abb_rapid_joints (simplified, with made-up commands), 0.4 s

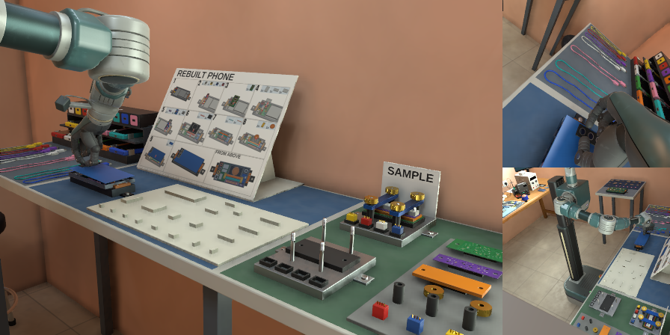R joints 80 5 -102 70 104 -42 -33, 528 198 35, 0 -1 -100, 2 100 -1, 6, tips 17 32 107, 18 61 107, 6 45 63, -10 43 56, -22 42 51. Torso joints 685. Base. Camera -48 -876 332, 72 65 -25, 68 -74 1
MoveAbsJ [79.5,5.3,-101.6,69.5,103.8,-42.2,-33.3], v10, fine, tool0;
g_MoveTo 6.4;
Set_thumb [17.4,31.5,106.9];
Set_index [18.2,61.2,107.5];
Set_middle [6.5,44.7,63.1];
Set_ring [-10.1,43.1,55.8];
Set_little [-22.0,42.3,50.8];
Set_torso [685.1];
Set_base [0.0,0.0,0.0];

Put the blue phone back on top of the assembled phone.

MoveAbsJ [78.5,5.1,-101.7,68.8,103.5,-41.9,-33.9], v30, fine, tool0;
g_MoveTo 0.0;
Set_thumb [17.8,37.8,104.0];
Set_index [19.0,56.6,105.4];
Set_middle [6.5,44.7,63.0];
Set_ring [-10.2,43.4,55.7];
Set_little [-21.3,41.4,51.5];
